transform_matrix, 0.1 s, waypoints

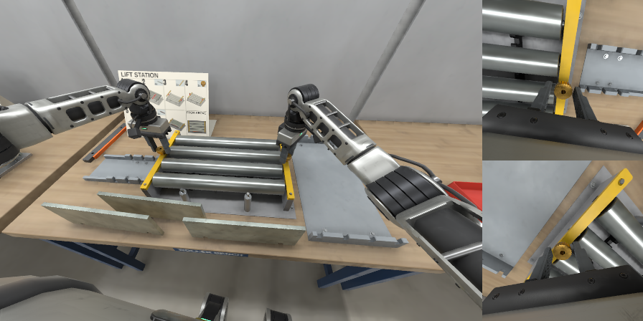R 549 -61 106, 0 -1 -100, -86 50 -1, 41. L 493 393 107, 0 0 -100, -2 100 0, 41. Base. Head 11 46. Camera 119 16 502, 68 14 -72, 20 -98 0
right matrix: -0.505 -0.863 0.001 0.549 -0.863 0.505 -0.009 -0.061 0.007 -0.005 -1.000 0.106; gripper: 0.041
left matrix: -1.000 -0.017 0.002 0.493 -0.017 1.000 0.002 0.393 -0.002 0.002 -1.000 0.107; gripper: 0.041
base: 0.000 0.000 0.000
head: 0.200 0.801

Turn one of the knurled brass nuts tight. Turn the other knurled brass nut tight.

right matrix: 0.062 -0.998 0.005 0.548 -0.998 -0.062 -0.007 -0.061 0.008 -0.005 -1.000 0.107
left matrix: -0.821 -0.571 0.001 0.493 -0.571 0.821 0.003 0.393 -0.002 0.002 -1.000 0.107
